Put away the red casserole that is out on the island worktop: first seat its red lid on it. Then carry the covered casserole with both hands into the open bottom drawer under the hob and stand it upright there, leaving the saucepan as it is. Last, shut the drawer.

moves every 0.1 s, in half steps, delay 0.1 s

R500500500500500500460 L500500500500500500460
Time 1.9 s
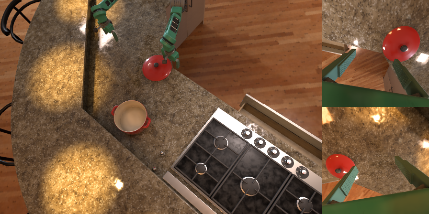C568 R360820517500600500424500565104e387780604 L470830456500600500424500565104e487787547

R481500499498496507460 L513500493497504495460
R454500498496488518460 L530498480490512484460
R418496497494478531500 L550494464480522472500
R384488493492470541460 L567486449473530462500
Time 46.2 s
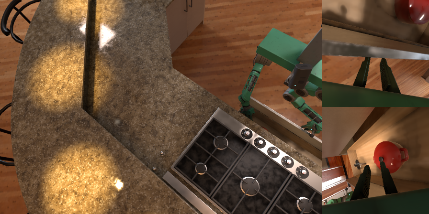C568 R634996389526569432444568547026e661933514 L753999377473594521429466562026e706936428

L467500463495498503500
L458500451491496506500
L440500431490496509500
L420502407485494512500
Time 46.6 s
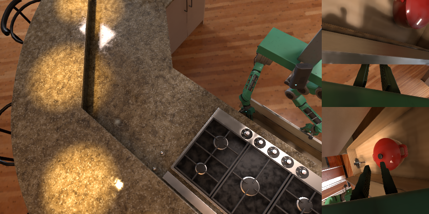C568 R636996391527569433444568548026e661933514 L748999371471594519429466561025e710936431

L408502394483492515500
L405502391481492515500
L410500395481492515500
L414500403483492515500
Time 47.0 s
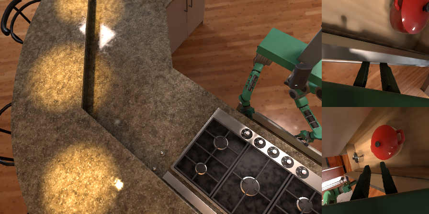C568 R634996389526569432444568547026e661933514 L731999352463592508429466562025e719938432

L417500406483492515500
L417500406483492515500
L414498403483492515500
L414496401483492515500
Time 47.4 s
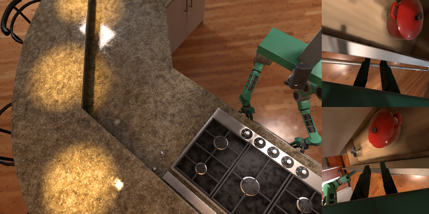C568 R635996390526569432444568548026e661933514 L715999335454589496429466561025e727941427

L413496399483492515500
L413494399483492515500
L416494402485492512500
L419494406485494512500
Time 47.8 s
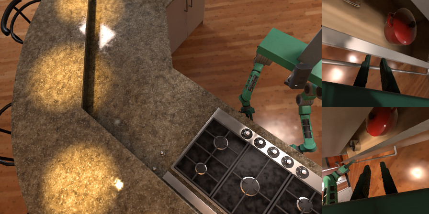C568 R635996390526569432444568548026e661933514 L699999316447583484429466561025e732944417

L422494409485494512500
L433494420487494512500
L445492432488494509500
L460494451491496506500
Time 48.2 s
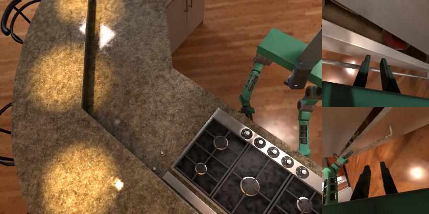C568 R634996389526569432444568548026e661933514 L685999299441577475429466562026e732946405

L472494466493498504500
L487496481
hold
hold
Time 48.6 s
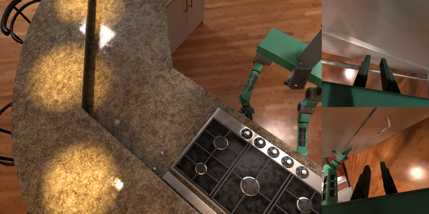C568 R634996389526569432444568547026e661933514 L680999293439574471429466562026e732946401

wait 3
L501502502
L501502502
hold
hold
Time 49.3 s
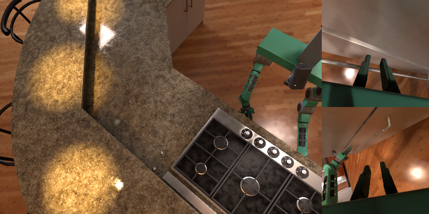C568 R634996389526569432444568547026e661933514 L680999294440574471429466562026e732946401

hold
L499500498
L497500495
L492500492
L491500490
L489500489
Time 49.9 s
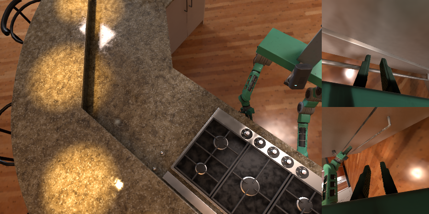C568 R634996389526569432444568547026e661933514 L680999293440574471429466562026e731946400

L488500487
L488500487
L485498483
L480498480
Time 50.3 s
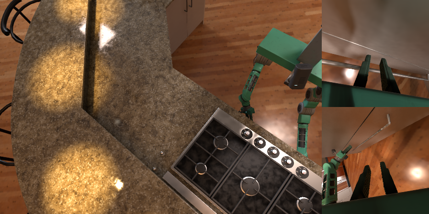C568 R635996390527569432444568547026e661933514 L679999292440575471429466562025e731946398

L492498492500500500500
hold
L492498492499500502500
hold
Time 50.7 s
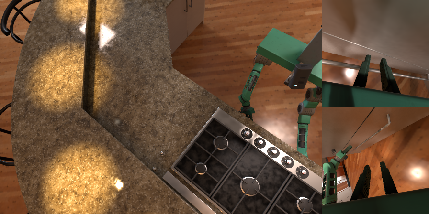C568 R634996389526569432444568547026e661933514 L679999292440575472429466561025e731946398

hold
hold
R495500495500500500540 L493496496498500501540
R495500497500500500540 L502488508498500501540
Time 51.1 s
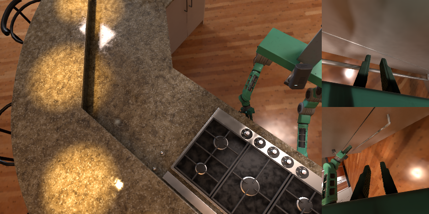C568 R634996389526569432444568547026e661933514 L679999292440574472429466561025e731946398

R498498499500500500540 L516480523498500501540
R500498500500500500540 L536476544500500500540
R503500503500500500540 L551472559500500500540
R503502503500500500540 L554466562500500500540
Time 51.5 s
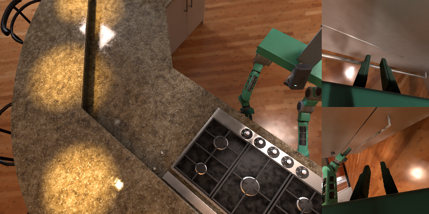C568 R633996388526569432444568547030e661933514 L682999296440574471429466562026e732946405

R500500500500500500540 L548468556501500502540
R498500499500500500540 L536474542501500502540
R498500499500500500540 L524482529500502500540
R500500500500500500540 L512492513500502500540
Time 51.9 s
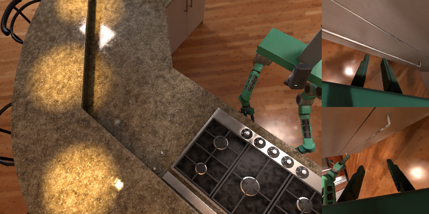C568 R634996389527569432444568547064e661933514 L693999308439574471429466561034e732943419

L505498503500500500540
L500500500502500499540
R499500498 L498500501500500500540
L500500500500500500534
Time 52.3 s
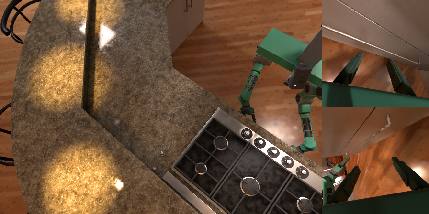C568 R634996389527569432444568547094e661933514 L694999310439574471429466562070e732943420

hold
hold
hold
hold
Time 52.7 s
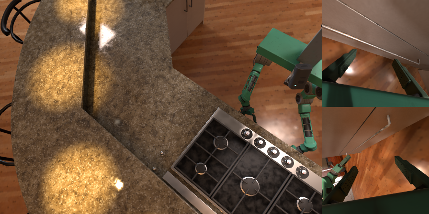C568 R634996389527569432444568547104e661933514 L694999310439574471429466562104e732943420

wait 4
L498498499
hold
L500500500
hold
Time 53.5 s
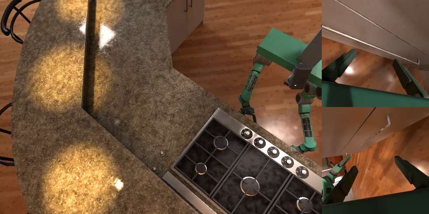C568 R634996389527569432444568547104e661933514 L694999310439574471429466562104e732943420

hold
L500500500
hold
hold
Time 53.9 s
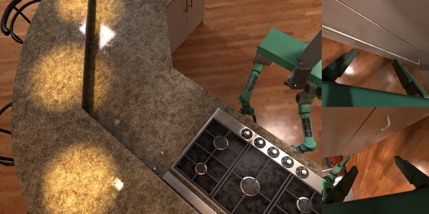C568 R634996389527569432444568547104e661933514 L694999310439574471429466562104e732943420

hold
hold
hold
hold
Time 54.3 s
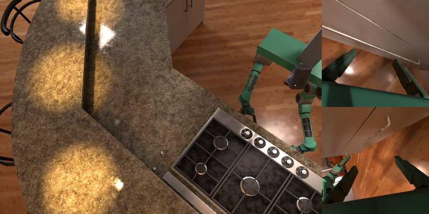C568 R634996389527569432444568547104e661933514 L694999310439574471429466562104e732943420

done
